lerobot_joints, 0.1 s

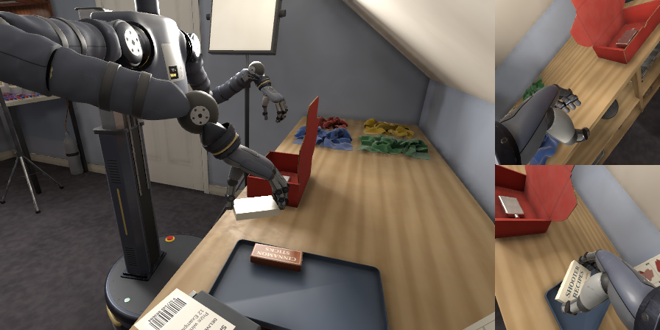R joints 11 91 -32 114 79 -34 5, 451 -398 882, 0 -1 -100, 93 38 0, 85, tips 16 -3 124, 21 97 125, 4 98 125, -13 98 121, -28 95 107. L joints -2 43 11 129 57 -85 -7, 419 301 898, 0 0 -100, -86 50 0, 48, tips 16 -15 124, 22 -78 125, 4 -78 126, -12 -78 122, -27 -80 109. Torso joints 682. Base. Camera 528 -899 1177, -17 91 -39, 98 18 0
{"right_j1.pos": 11.0, "right_j2.pos": 91.5, "right_j3.pos": -31.8, "right_j4.pos": 114.2, "right_j5.pos": 79.0, "right_j6.pos": -33.6, "right_j7.pos": 4.8, "right_grip.pos": 89, "right_thumb_x.pos": 15.6, "right_thumb_y.pos": -2.7, "right_thumb_z.pos": 124.5, "right_index_x.pos": 21.0, "right_index_y.pos": 97.3, "right_index_z.pos": 125.3, "right_middle_x.pos": 3.7, "right_middle_y.pos": 98.1, "right_middle_z.pos": 125.2, "right_ring_x.pos": -13.0, "right_ring_y.pos": 98.1, "right_ring_z.pos": 121.3, "right_little_x.pos": -28.0, "right_little_y.pos": 94.5, "right_little_z.pos": 106.9, "left_j1.pos": -2.3, "left_j2.pos": 42.7, "left_j3.pos": 10.6, "left_j4.pos": 128.7, "left_j5.pos": 57.1, "left_j6.pos": -85.0, "left_j7.pos": -7.2, "left_grip.pos": 50, "left_thumb_x.pos": 15.5, "left_thumb_y.pos": -15.3, "left_thumb_z.pos": 124.4, "left_index_x.pos": 21.5, "left_index_y.pos": -78.2, "left_index_z.pos": 125.2, "left_middle_x.pos": 4.1, "left_middle_y.pos": -77.8, "left_middle_z.pos": 125.8, "left_ring_x.pos": -12.5, "left_ring_y.pos": -77.7, "left_ring_z.pos": 122.0, "left_little_x.pos": -27.5, "left_little_y.pos": -79.9, "left_little_z.pos": 109.3, "t1.pos": 681.6, "forward.pos": 0.0, "left.pos": 0.0, "turn_left.pos": 0.0}

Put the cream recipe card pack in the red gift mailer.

{"right_j1.pos": 16.7, "right_j2.pos": 81.7, "right_j3.pos": -30.4, "right_j4.pos": 116.5, "right_j5.pos": 81.7, "right_j6.pos": -44.9, "right_j7.pos": -7.8, "right_grip.pos": 74, "right_thumb_x.pos": 15.7, "right_thumb_y.pos": 13.1, "right_thumb_z.pos": 125.5, "right_index_x.pos": 20.8, "right_index_y.pos": 88.8, "right_index_z.pos": 126.4, "right_middle_x.pos": 3.8, "right_middle_y.pos": 93.8, "right_middle_z.pos": 125.3, "right_ring_x.pos": -12.4, "right_ring_y.pos": 94.6, "right_ring_z.pos": 121.8, "right_little_x.pos": -28.0, "right_little_y.pos": 94.4, "right_little_z.pos": 106.9, "left_j1.pos": -2.3, "left_j2.pos": 42.7, "left_j3.pos": 10.7, "left_j4.pos": 128.6, "left_j5.pos": 57.1, "left_j6.pos": -85.0, "left_j7.pos": -7.3, "left_grip.pos": 50, "left_thumb_x.pos": 15.9, "left_thumb_y.pos": -15.7, "left_thumb_z.pos": 124.4, "left_index_x.pos": 21.5, "left_index_y.pos": -78.3, "left_index_z.pos": 125.2, "left_middle_x.pos": 4.4, "left_middle_y.pos": -77.9, "left_middle_z.pos": 125.1, "left_ring_x.pos": -12.5, "left_ring_y.pos": -77.8, "left_ring_z.pos": 122.0, "left_little_x.pos": -27.6, "left_little_y.pos": -80.0, "left_little_z.pos": 109.3, "t1.pos": 681.5, "forward.pos": 0.2, "left.pos": 0.0, "turn_left.pos": 0.0}
